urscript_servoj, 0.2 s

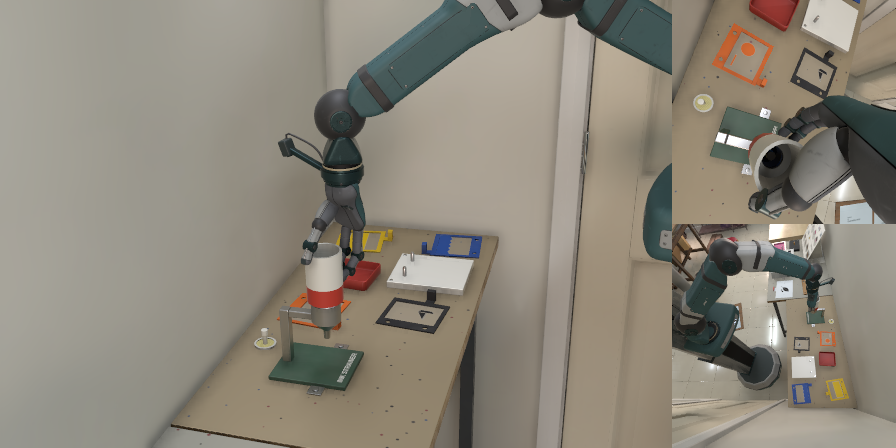R joints -34 50 76 55 134, 572 361 189, 10 59 -80, -14 -79 -60, 71, tips 16 3 124, 23 89 125, 6 90 125. Torso joints 776. Camera -65 1324 743, 50 -78 -39, -85 -52 -4
servoj([-0.5908, 0.8678, 1.3236, 0.9562, 2.3362])
rq_move(65)
set_thumb([0.016, 0.003, 0.124])
set_index([0.023, 0.089, 0.125])
set_middle([0.006, 0.090, 0.125])
set_torso([0.776])

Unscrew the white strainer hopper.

servoj([-0.5670, 0.8999, 1.2663, 0.9810, 1.8761])
rq_move(103)
set_thumb([0.016, 0.018, 0.124])
set_index([0.023, 0.085, 0.126])
set_middle([0.007, 0.083, 0.124])
